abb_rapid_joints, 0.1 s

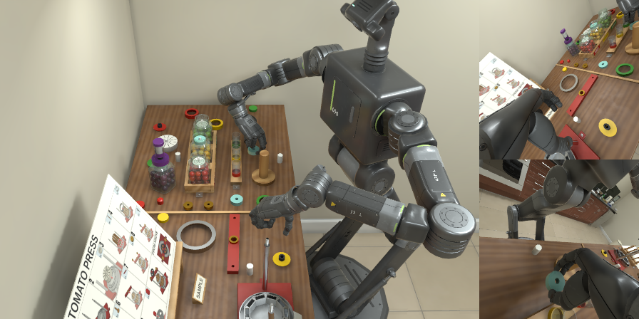R joints 3 57 -12 118 94 -95 -83, 245 -273 74, 0 0 -100, -47 88 0, 35, tips 15 21 124, 24 71 125, 6 71 126, -10 42 56, -22 42 51. L joints 76 73 -77 123 84 -55 4, 397 230 207, 0 -1 -100, -70 72 -1, 60, tips 15 -9 124, 24 -85 125, 6 -85 125, -10 -40 66, -21 -39 59. Torso joints 385. Base. Camera 811 1061 1191, -28 -73 -63, -94 35 0
T_ROB_R: MoveAbsJ [3.1,56.9,-12.2,118.3,93.9,-95.5,-83.2], vmax, fine, tool0;
T_ROB_R: g_MoveTo 34.8;
T_ROB_R: Set_thumb [15.3,21.2,124.2];
T_ROB_R: Set_index [23.6,70.5,125.3];
T_ROB_R: Set_middle [6.1,71.5,125.5];
T_ROB_R: Set_ring [-10.0,41.8,56.3];
T_ROB_R: Set_little [-21.9,41.8,51.0];
T_ROB_L: MoveAbsJ [75.6,73.2,-76.6,122.7,84.1,-54.6,3.8], vmax, fine, tool0;
T_ROB_L: g_MoveTo 60.4;
T_ROB_L: Set_thumb [15.0,-9.4,124.4];
T_ROB_L: Set_index [23.9,-84.9,124.9];
T_ROB_L: Set_middle [6.3,-84.5,125.2];
T_ROB_L: Set_ring [-10.0,-40.4,65.7];
T_ROB_L: Set_little [-21.1,-39.1,59.3];
Set_torso [385.5];
Set_base [0.0,0.0,0.0];

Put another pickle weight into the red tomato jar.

T_ROB_R: MoveAbsJ [14.1,54.9,-13.4,116.3,97.0,-98.8,-73.2], vmax, fine, tool0;
T_ROB_R: g_MoveTo 20.2;
T_ROB_R: Set_thumb [16.3,42.4,118.7];
T_ROB_R: Set_index [22.3,60.3,123.1];
T_ROB_R: Set_middle [6.3,60.2,121.3];
T_ROB_R: Set_ring [-10.4,41.5,56.7];
T_ROB_R: Set_little [-21.5,41.7,50.9];
T_ROB_L: g_MoveTo 60.2;
T_ROB_L: Set_thumb [15.0,-9.3,124.3];
T_ROB_L: Set_index [24.0,-85.5,125.2];
T_ROB_L: Set_middle [6.3,-84.3,125.2];
T_ROB_L: Set_ring [-10.1,-40.1,65.5];
T_ROB_L: Set_little [-20.5,-38.6,58.9];
